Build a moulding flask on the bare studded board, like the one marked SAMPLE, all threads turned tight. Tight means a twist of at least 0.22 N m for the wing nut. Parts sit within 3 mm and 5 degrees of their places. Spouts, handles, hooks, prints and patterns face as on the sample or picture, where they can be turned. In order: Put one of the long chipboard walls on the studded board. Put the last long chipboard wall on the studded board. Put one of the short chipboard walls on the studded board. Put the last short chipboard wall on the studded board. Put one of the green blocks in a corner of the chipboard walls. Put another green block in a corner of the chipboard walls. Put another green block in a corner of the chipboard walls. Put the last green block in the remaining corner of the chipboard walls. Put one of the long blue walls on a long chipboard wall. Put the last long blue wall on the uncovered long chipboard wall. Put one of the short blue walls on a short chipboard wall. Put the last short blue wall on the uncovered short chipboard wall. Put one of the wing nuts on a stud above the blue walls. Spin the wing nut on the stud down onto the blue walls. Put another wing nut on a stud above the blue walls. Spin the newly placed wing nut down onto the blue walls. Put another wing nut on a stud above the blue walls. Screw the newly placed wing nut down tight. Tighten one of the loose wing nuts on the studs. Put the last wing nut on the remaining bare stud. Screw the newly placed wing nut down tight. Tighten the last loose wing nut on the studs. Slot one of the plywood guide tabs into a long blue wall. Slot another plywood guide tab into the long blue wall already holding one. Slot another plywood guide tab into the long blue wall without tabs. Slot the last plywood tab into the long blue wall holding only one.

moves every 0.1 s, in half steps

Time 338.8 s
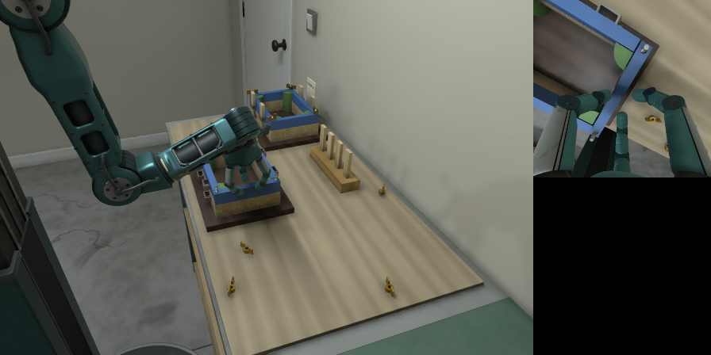C534 R486647453509598516529513405033t500476652i521512652m478513652e426609406

R500478489505526507500t500507497i490494496m510494496
R496488480507536510500t500501500i499499500m501499500
R496498475509544511500t500503501i498499501m502499501
R496506469508550512500t500501502i500500502
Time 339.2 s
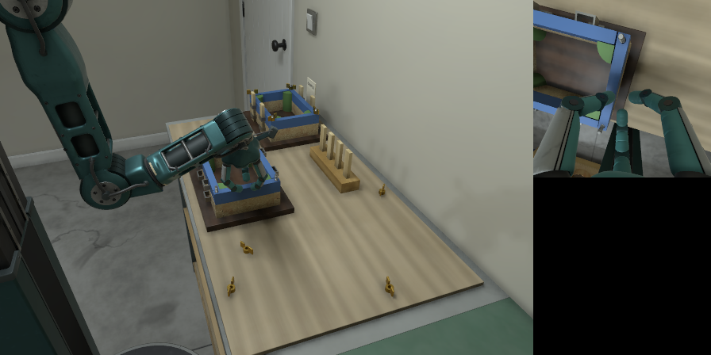C534 R486645449507598520499520402024t500480652i518510652m482510652e421610404

R496514466506550514500t500502500
R494518465506550514500t500512494i485491492m515491492
R496522463506550514500t500502500i499499500m502499500
R496524463506550514500t500505498i494497497m506496497
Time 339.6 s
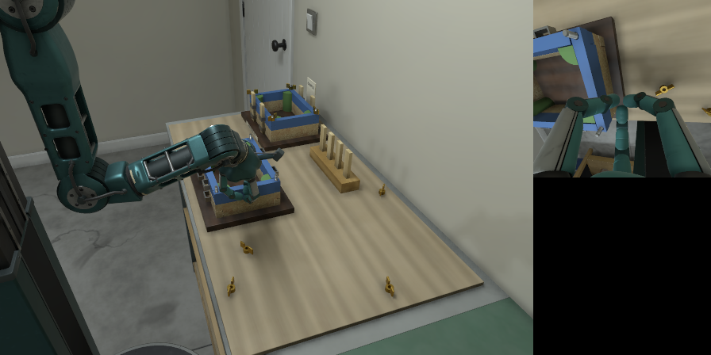C534 R484649441504597523460522411009t500486651i511506650m489506650e413610401

R496526463506550514500t500510496i488493493m512493493
R494526462506548514500t500497502i504502503m496503503
R496528463505548515500m492505505
R496530463504548517500
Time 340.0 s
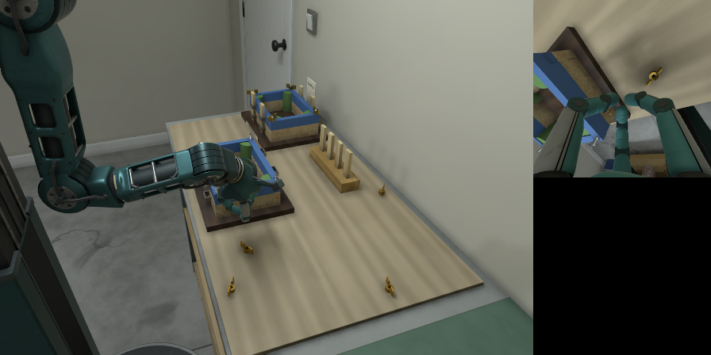C534 R483655433501596527428519433014t500484652i513507652m487508652e405609401

R496530466504548517500t500497501m496502501
R496530469504548517500
R496528472504544517500
R498524479503538514500
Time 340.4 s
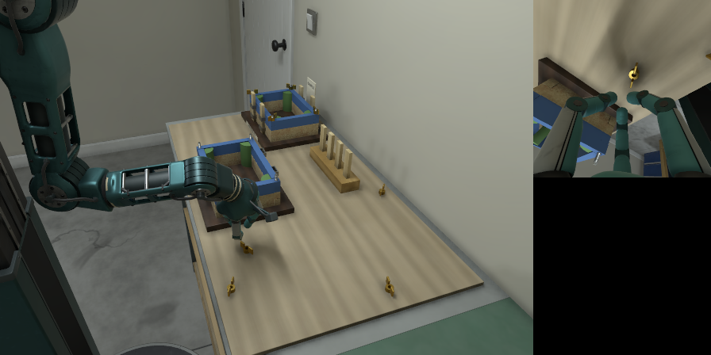C534 R482661427499595530408510463018t500482653i515509653m485509652e401609401

R498516487502530510500
R500510494499520507500
R500504497499510504500
hold
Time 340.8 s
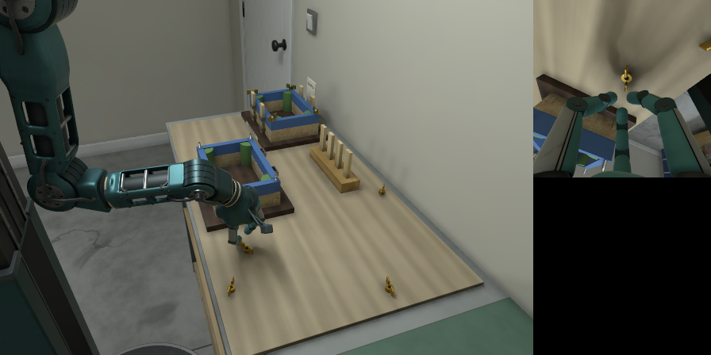C534 R482663425498595531403506476018t500482653i515509653m485509652e400609401

R500500500
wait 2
R499506501
R499512501
R499520501
